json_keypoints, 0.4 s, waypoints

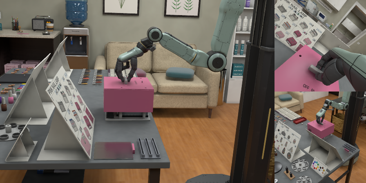R 599 8 190, 6 -1 -100, 100 -3 6, 8, tips 19 42 148, 31 69 149, 8 70 150, -13 51 68. Base. Camera 698 1608 577, -10 -96 -27, -100 9 4
{"arm": {"points": [591.7, 9.6, 309.4, 584.9, 8.4, 188.8, 613.0, 7.6, 190.5], "thumb": [19.2, 42.3, 148.4], "index": [31.4, 68.9, 149.4], "middle": [8.1, 70.1, 149.9], "ring": [-13.4, 51.3, 67.8]}, "base": [0.0, 0.0, 0.000]}

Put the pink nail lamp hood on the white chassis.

{"arm": {"points": [591.9, 9.6, 285.4, 589.0, 8.2, 165.0, 609.0, 7.8, 166.2], "thumb": [24.2, 66.3, 139.4], "index": [28.6, 55.8, 144.0], "middle": [7.3, 59.0, 144.7], "ring": [-13.4, 50.4, 68.2]}, "base": [-0.3, 0.0, 0.000]}
